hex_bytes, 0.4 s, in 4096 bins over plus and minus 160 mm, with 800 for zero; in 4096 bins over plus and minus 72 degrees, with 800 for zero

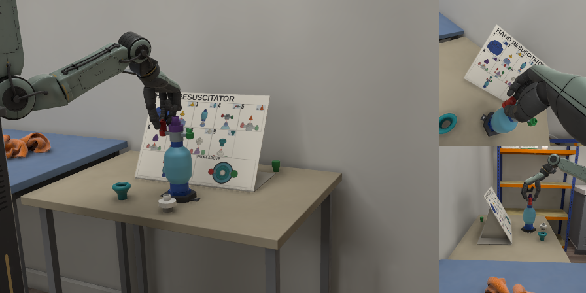R -183 338 1608, 1 100 3, 48 -3 88, 23, tips 20 35 148, 31 77 150, 8 77 150, -13 48 79. Base. Camera 1328, -1 25 97, 100 4 0

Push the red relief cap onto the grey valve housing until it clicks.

800800800800800800E387FB84C8008007B48007FF7AA800800800800800800800
